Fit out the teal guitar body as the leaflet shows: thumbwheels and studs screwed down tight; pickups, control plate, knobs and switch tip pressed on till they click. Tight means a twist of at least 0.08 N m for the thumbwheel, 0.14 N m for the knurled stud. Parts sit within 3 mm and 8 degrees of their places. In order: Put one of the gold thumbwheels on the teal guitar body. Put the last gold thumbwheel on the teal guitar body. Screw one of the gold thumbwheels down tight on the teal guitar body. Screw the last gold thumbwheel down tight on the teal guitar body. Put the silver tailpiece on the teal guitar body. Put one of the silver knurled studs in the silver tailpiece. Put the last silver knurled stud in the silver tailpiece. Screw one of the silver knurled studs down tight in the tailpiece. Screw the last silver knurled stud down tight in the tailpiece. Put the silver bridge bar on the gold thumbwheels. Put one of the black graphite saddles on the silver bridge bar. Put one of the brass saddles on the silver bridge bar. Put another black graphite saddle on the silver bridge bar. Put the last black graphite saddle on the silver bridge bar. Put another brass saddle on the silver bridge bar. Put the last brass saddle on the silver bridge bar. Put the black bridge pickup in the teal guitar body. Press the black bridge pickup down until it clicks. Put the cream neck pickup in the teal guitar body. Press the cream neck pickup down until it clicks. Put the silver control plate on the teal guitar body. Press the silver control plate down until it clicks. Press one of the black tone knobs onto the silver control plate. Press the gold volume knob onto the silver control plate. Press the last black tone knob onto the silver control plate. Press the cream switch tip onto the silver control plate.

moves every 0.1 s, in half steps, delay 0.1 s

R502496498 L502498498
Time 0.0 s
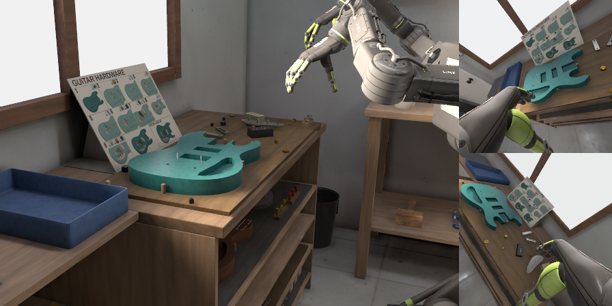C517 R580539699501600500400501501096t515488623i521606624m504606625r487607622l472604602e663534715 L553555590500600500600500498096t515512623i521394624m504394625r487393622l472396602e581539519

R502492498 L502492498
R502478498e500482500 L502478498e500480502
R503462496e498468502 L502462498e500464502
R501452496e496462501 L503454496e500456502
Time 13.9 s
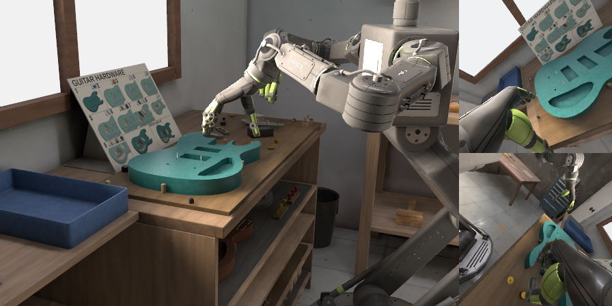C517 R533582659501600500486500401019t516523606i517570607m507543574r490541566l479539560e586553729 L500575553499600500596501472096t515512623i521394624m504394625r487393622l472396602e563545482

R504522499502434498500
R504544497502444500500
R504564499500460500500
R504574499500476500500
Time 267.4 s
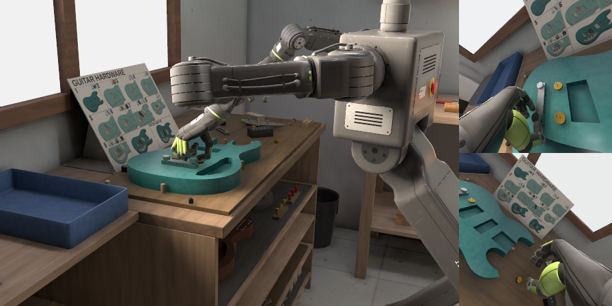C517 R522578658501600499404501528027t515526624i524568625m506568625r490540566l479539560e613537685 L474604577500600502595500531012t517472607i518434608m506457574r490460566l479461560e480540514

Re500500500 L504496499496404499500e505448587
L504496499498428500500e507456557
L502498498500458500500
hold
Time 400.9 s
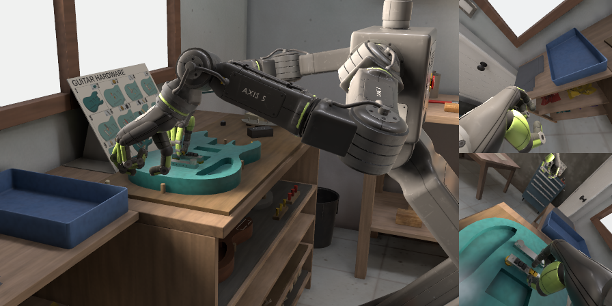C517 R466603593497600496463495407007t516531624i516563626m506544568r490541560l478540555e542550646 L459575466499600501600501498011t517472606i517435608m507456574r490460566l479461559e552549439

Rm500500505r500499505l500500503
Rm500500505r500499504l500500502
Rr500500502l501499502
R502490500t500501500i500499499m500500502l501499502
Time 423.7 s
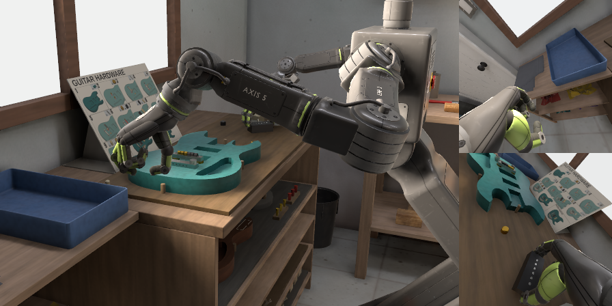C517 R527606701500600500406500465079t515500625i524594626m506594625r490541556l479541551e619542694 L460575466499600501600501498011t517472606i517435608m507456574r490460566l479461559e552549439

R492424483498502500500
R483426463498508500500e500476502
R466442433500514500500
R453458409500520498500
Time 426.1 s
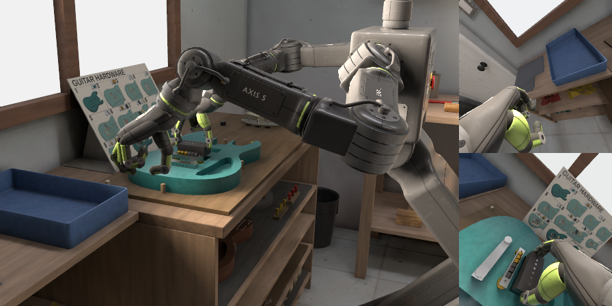C517 R474601601501600500408501540079t515500625i524594626m506594625r490543556l478542550e544543652 L459575466499600501600501498011t517472606i517435608m507456574r490460566l479461559e552549439

hold
hold
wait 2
R504498503
hold
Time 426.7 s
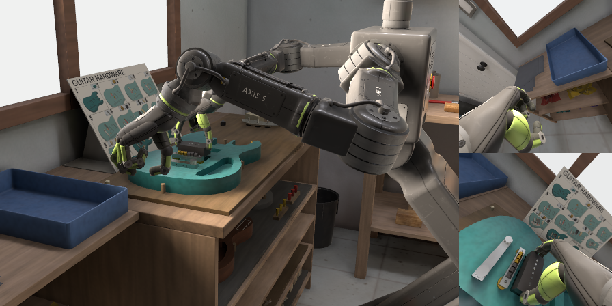C517 R474601601501600500408501540079t515500625i524594626m506594625r490543556l478542550e544543652 L459575466499600501600501498011t517472606i517435608m507456574r490460566l479461559e552549439

R504496503
hold
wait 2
R504500501498500502500
R504502501496500503500
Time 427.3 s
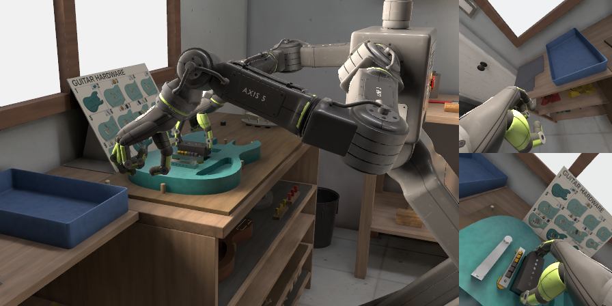C517 R474601601500600499408501540079t515500625i524594626m506594625r490543556l478542550e544543652 L459575466499600501600501498011t517472606i517435608m507456574r490460566l479461559e552549439

R504502503
R504502503
R502504500
R502504500
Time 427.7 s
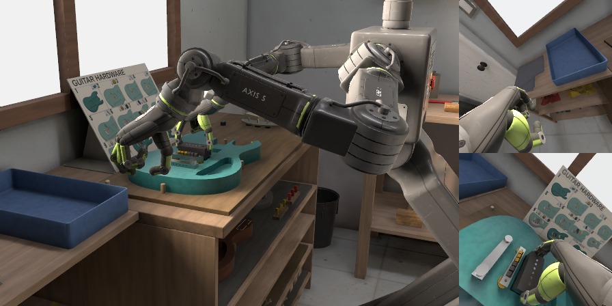C517 R474602601499600498408500540079t515500625i524594626m506594625r490543556l478542550e545544653 L459575466499600501600501498011t517472606i517435608m507456574r490460566l479461559e552549439

R502502500
R504502501
R504502501
R502502502
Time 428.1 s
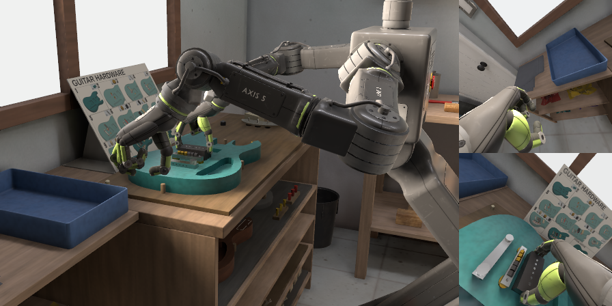C517 R474603601499600498408500540079t515500625i524594626m506594625r490543556l478542550e545545653 L459575466499600501600501498011t517472606i517435608m507456574r490460566l479461559e552549439

R502500502
hold
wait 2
R502502500
R502506500
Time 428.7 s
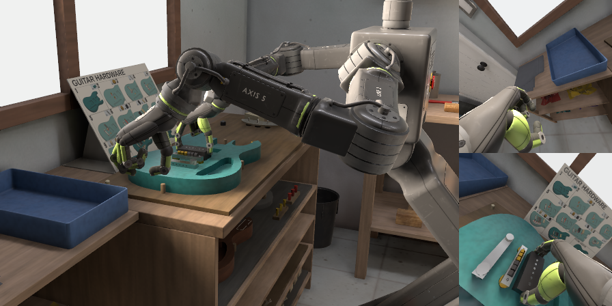C517 R474604601499600498408500540079t515500625i524594626m506594625r490543556l478542550e545546653 L459575466499600501600501498011t517472606i517435608m507456574r490460566l479461559e552549439

R502510500
R502508500
R504506501
hold
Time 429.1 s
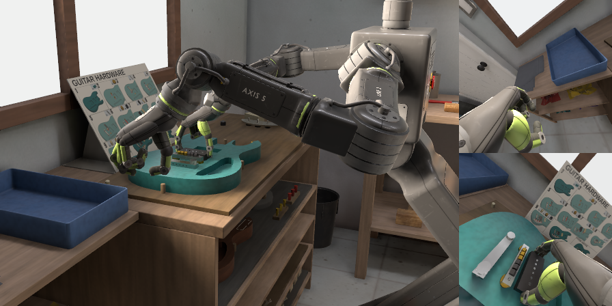C517 R474606600500600498408500540079t515500625i524594626m506594625r490543556l478542550e545547653 L459575466499600501600501498011t517472606i517435608m507456574r490460566l479461559e552549439

R502500502
R502498502
hold
hold
Rt500515500i500493500m500492500
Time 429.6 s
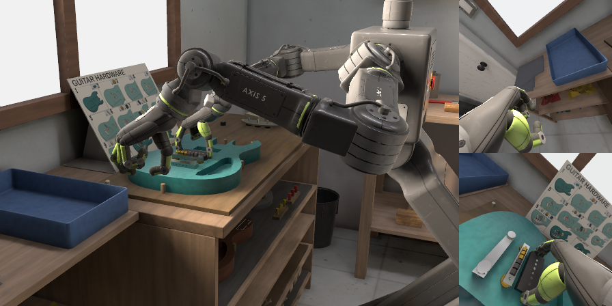C517 R474607601499600498408500540079t515500625i524594626m506594625r490543556l478542550e545547653 L459575466499600501600501498011t517472606i517435608m507456574r490460566l479461559e552549439

Rt500505500i500498500m500497500
Rt500499500i500501500m500501500
R502494500t500497500i500504500m500503500
R502482500t500497501i500503501m500504500
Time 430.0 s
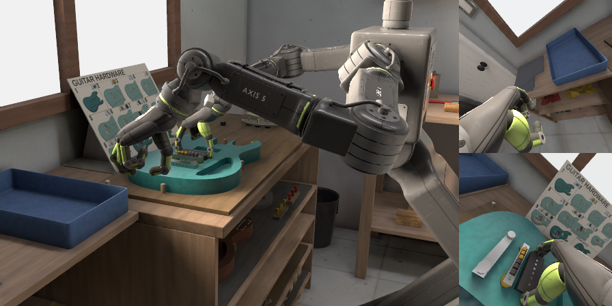C517 R474607601499600498408500540083t515497624i524595626m507595625r490543556l478542550e545547653 L459575466499600501600501498011t517472606i517435608m507456574r490460566l479461559e552549439

R504470501i500503500
R504478501t500499500m500504500r500499502l500499501e498484500
Rt500499500r500497503l500499503
R502498500i500501499r500499505l501498506
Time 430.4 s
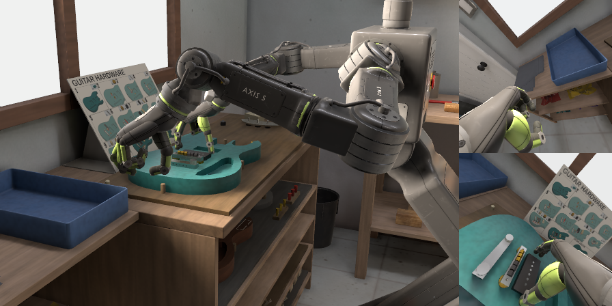C517 R475603601499600498408500540089t515495625i524598626m507600625r490542557l478541552e545544653 L459575466499600501600501498011t517472606i517435608m507456574r490460566l479461559e552549439

Ri500501500r500499504l501498506
Rt500504500i500495500m500494500r500499507l501499506
Rt500510500i500488500m500488500
Rm500488500
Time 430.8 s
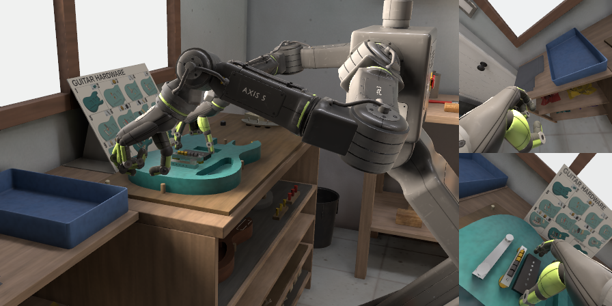C517 R474603601500600498408500540081t515498625i524593626m507595625r490540565l479539559e545544653 L459575466499600501600501498011t517472606i517435608m507456574r490460566l479461559e552549439

R502502502t500509499i500490500m500489500
R502506502502500498500t500508499i500495500m500495500
R502508500t500503500m500496500
R502508500i500501500m500499500
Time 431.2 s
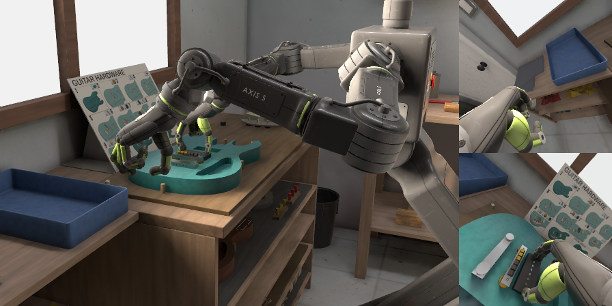C517 R474604601500600499408501540061t515508624i524584626m507585625r490540566l479539559e544545652 L459575466499600501600501498011t517472606i517435608m507456574r490460566l479461559e552549439

R504508501t501505500i500497500m500496500
R504508501t501512500i500494500m500494500r500501498l500500498
R504508501500500498500t501519498i499491499m500491499r500500497
Rl501500497
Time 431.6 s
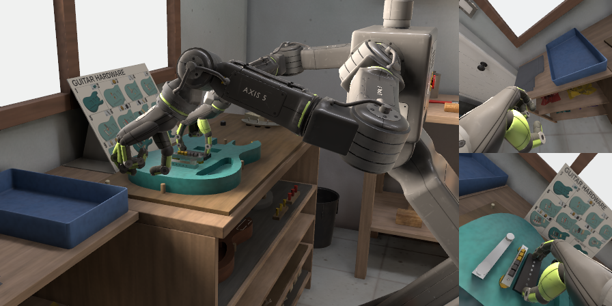C517 R474604600500600499408500540058t514509625i524582625m507581625r490540564l479539558e544545652 L460575466499600501600501498011t517472606i517435608m507456574r490460566l479461559e552549439

Rt501516498r500500497
Rt501510499i500497500m500501500r500500497l501501497
R499506506t501507500i500499501m500503501l500500498
R499492506t501502501i500504501m500508501r499500500l501500500
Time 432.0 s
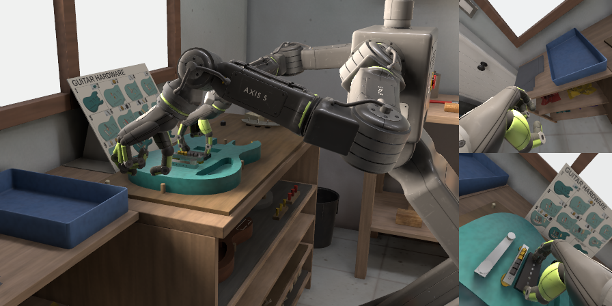C517 R475605600500600499408500540053t514510624i523579625m507577624r490540561l479540555e544545652 L460575466499600501600501498011t517472606i517435608m507456574r490460566l479461559e552549439

R501474508t501491501i500514501m500516501r500500502l500500502
R504452519t500481500i500518500m500520501l500500502
R513440536500504500500t500482499m500517500r500500502
R527450574500508500500i500509499r500500502l500500502e533470557
